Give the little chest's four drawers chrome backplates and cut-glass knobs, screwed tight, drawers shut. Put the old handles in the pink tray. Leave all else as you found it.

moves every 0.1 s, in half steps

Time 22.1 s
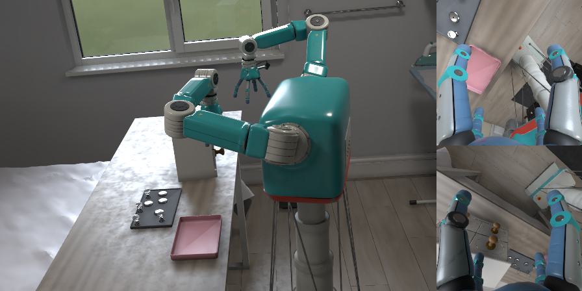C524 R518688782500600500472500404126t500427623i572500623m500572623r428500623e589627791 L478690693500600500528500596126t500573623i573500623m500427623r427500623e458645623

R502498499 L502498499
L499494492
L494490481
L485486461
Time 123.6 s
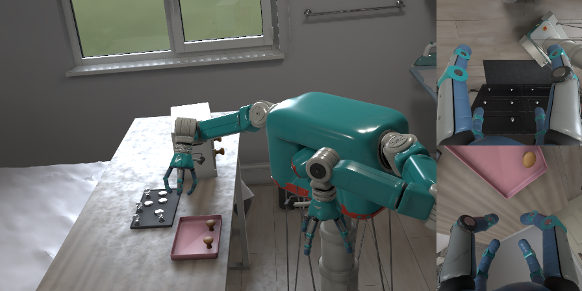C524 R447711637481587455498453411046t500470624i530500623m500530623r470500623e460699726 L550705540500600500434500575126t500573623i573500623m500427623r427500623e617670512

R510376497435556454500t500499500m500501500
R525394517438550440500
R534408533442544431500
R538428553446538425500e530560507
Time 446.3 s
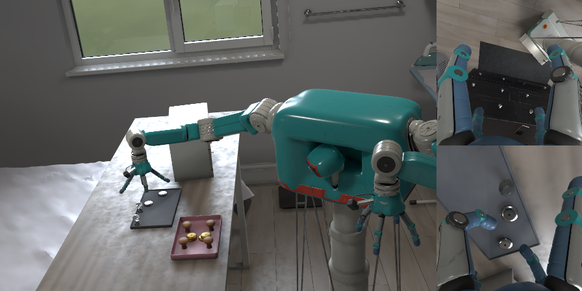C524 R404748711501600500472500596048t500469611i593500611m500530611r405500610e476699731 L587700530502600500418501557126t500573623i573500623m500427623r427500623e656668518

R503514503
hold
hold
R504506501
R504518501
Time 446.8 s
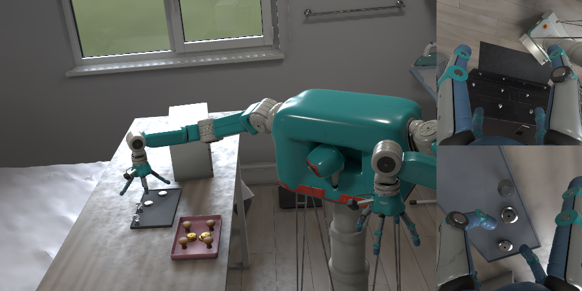C524 R404750711501600500472500596048t500469611i593500611m500530611r405500610e476700730 L587700530502600500418501557126t500573623i573500623m500427623r427500623e656668518

R502532499
R502542499
R504546501
R504544501
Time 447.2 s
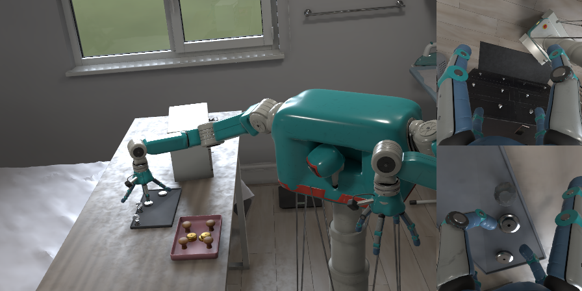C524 R404759711501600500473500596048t500469611i593500611m500530611r405500610e476704728 L587700530502600500418501557126t500573623i573500623m500427623r427500623e656668518

R504532501
R504522501
R503516501
R503514501
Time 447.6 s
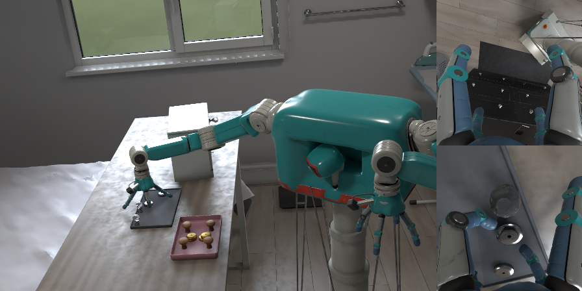C524 R404765710501600500472500596048t500469611i593500611m500530611r405500610e476706726 L587700530502600500418501557126t500573623i573500623m500427623r427500623e656668518

R503510501
R504506501
hold
Rm500500501
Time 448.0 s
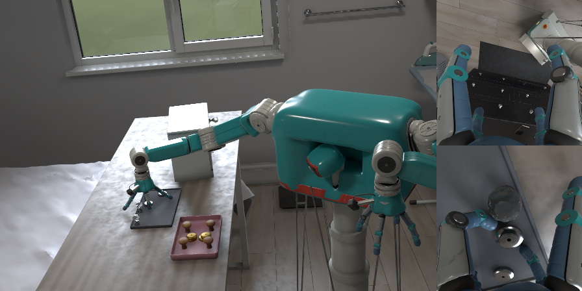C524 R404767710500600500472500596048t500470611i593500611m500531610r405500610e476707726 L587700530502600500418501557126t500573623i573500623m500427623r427500623e656668518

R503504503500500500500t500500501
hold
Rt500503501m500496501r498500498
Rt500511501m500488501
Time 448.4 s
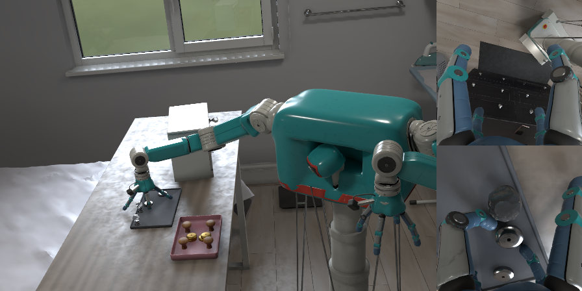C524 R404766710500600500472500596047t500470611i593500611m500530611r406500610e476707726 L587700530502600500418501557126t500573623i573500623m500427623r427500623e656668518

Rt500511500
Rt500510500m500488500
Rt500499500m500499500
Rt500503496i502500498m500492495r499500499
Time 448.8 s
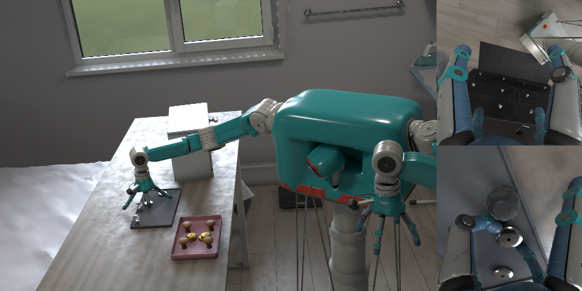C524 R403766711500600500472500596033t500477612i593500611m500524612r406500610e476707726 L587700530502600500418501557126t500573623i573500623m500427623r427500623e656668518

Rt500509493i499500501m500485490r502500501
Rt500513492i497500503m500480487r504500503
R506502500i495500504m500481489r506500504
R504498501t500512494i495500504r506500505
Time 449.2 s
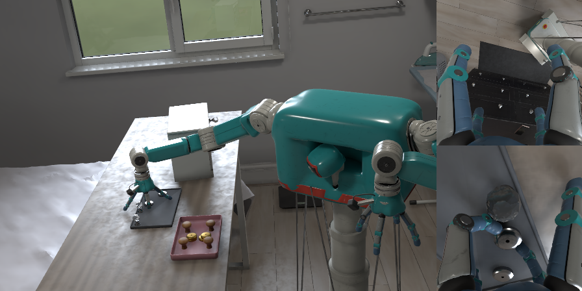C524 R404767711500600500472500596031t500478610i590500614m500522610r408500612e476707726 L587700530502600500418501557126t500573623i573500623m500427623r427500623e656668518

R504496501i495500503
R503490501t500512493i496500503r505500504
R503482501
R503472501i496500502m500481488r504500503
